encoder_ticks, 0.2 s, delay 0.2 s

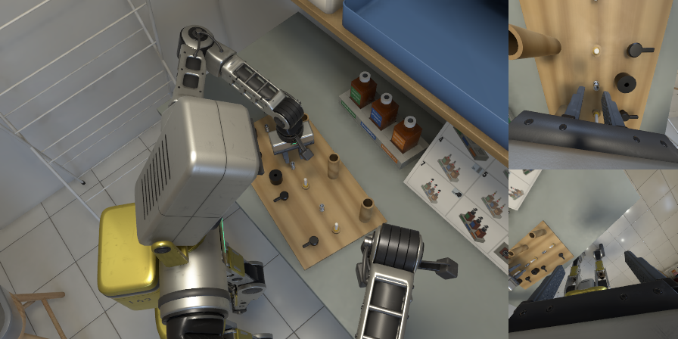R joints 128 38 -99 104 -58 97 -114, 379 -138 1209, 0 0 -100, 0 -100 0, 110. L joints 37 85 -60 132 71 -75 -34, 285 318 912, 1 -1 -100, -99 -13 -1, 32. Torso joints 470. Base. Camera 242 -325 2049, -6 48 -88, 98 -12 -13
3504,2482,917,3234,1391,3149,746,110,2467,3015,1368,3555,2858,1193,1662,32,470,0,0,2048

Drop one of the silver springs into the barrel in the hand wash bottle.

3504,2482,917,3234,1391,3149,747,110,2462,3010,1363,3565,2843,1181,1669,32,470,0,0,2048
